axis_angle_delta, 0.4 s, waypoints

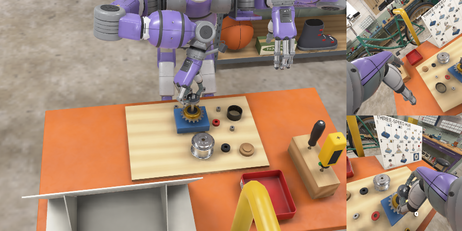R 495 -61 124, 24 19 -95, 62 -79 0, 24, tips 17 20 107, 17 72 107, 6 45 63, -10 42 56. L 482 174 303, 0 0 -100, -100 0 0, 96, tips 15 12 123, 21 -106 124, 4 -106 125, -13 -107 122. Camera 1424 -242 1119, -66 8 -75, 10 99 2

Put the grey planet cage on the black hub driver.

right position: 0.0 -0.1 -3.2; rotation: 0.92 0.13 0.37 0.1; gripper: 0.9; thumb: 0.0 0.9 -0.3; index: 0.1 -0.9 -0.3; middle: 0.0 0.0 0.0; ring: 0.0 -0.1 0.0
left position: 0.0 0.0 0.0
